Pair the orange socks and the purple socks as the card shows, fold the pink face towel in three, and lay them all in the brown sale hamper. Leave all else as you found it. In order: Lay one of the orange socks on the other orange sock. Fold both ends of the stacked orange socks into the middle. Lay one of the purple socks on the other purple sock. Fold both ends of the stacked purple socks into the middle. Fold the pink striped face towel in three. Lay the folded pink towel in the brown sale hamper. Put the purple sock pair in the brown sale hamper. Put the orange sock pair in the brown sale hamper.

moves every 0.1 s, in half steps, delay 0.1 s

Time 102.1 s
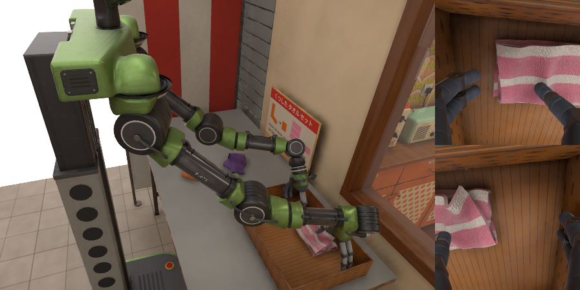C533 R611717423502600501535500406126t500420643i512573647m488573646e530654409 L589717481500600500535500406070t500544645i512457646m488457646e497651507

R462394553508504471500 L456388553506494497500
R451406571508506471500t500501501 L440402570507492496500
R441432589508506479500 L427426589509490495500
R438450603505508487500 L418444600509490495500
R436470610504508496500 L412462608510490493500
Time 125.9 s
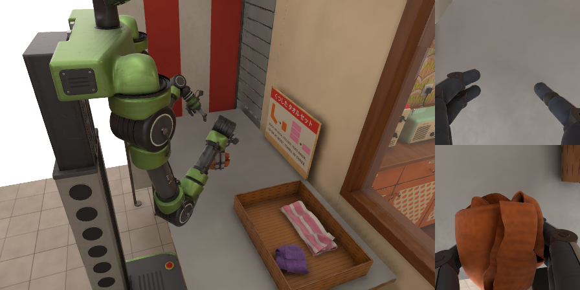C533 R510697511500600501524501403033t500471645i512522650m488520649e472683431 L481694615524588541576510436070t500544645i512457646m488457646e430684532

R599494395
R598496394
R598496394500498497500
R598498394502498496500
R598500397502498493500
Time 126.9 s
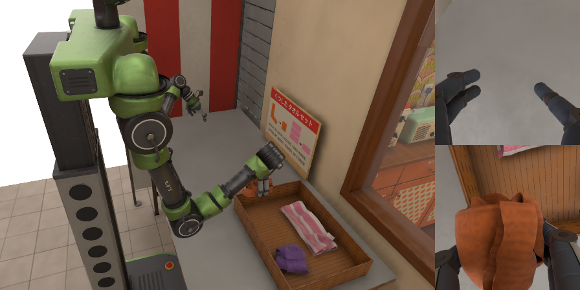C533 R550697469506600504527503404033t500471645i512522650m488520649e481683421 L481694615524588541576510436070t500544645i512457646m488457646e430684532

R552594445494498505500
R529610470491498511500
R515612486491500511500
R503598494494500508500
R500584497
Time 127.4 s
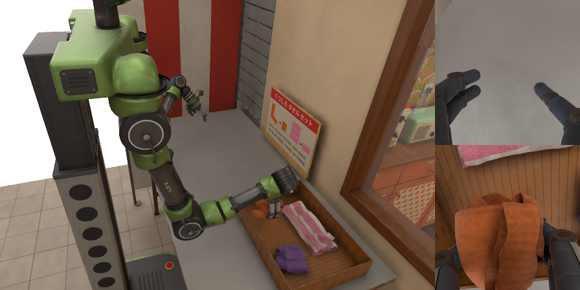C533 R559716460502600501528501404033t500471645i512522650m488520649e484683418 L481694615524588541576510436070t500544645i512457646m488457646e430684532

R499568499
R497554500499500501500
R497536500
hold
hold
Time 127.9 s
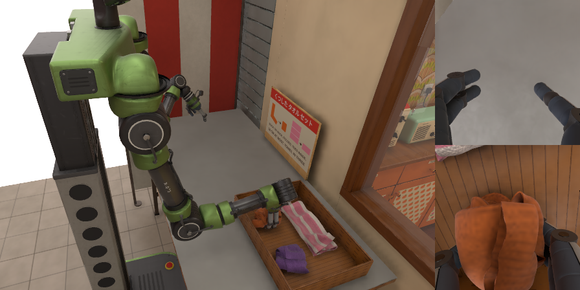C533 R559727460500600500528500404033t500471645i512522650m488520649e483683418 L481694615524588541576510436070t500544645i512457646m488457646e430684532

hold
R499504499
Rt500484500i500515500m500510498
Rt500470500i500522502m500518501
Rm500521502
Rt500479499i500522500m500521501
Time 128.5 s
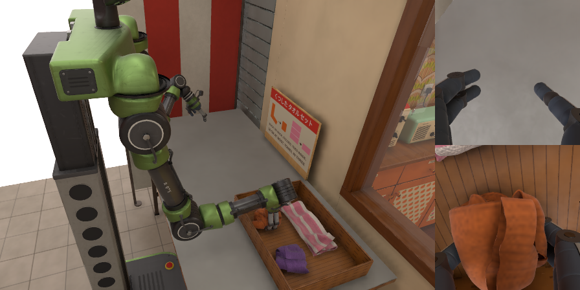C533 R559728460500600500528500404062t500452646i512531650m488530649e483683418 L481694615524588541576510436070t500544645i512457646m488457646e430684532

Rt500488499i500522499m500522499
Ri500522498m500520498
Ri500522497m500519497
Ri500522495
Ri500517496
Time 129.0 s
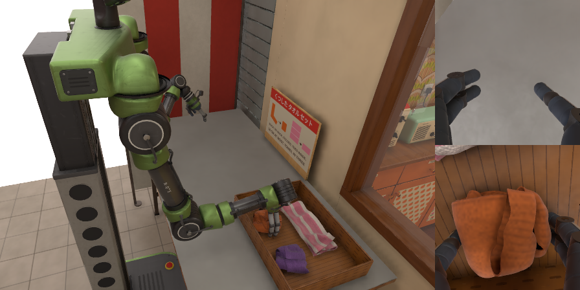C533 R559728460500600499528499404107t500436645i512560649m488559648e482683418 L481694615524588541576510436070t500544645i512457646m488457646e430684532

Ri500504498
Ri500496500
Ri500493501
hold
Ri500498500
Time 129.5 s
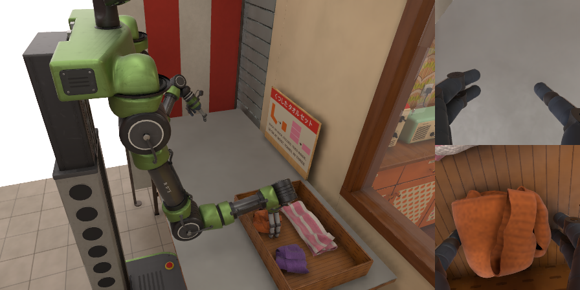C533 R559728460500600500528500404112t500435645i512565647m488564647e482683418 L481694615524588541576510436070t500544645i512457646m488457646e430684532

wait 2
R496478498504500496500
R494452497506500492500
R489422494512500489500
R480402491516500488500
R468390486523500486500
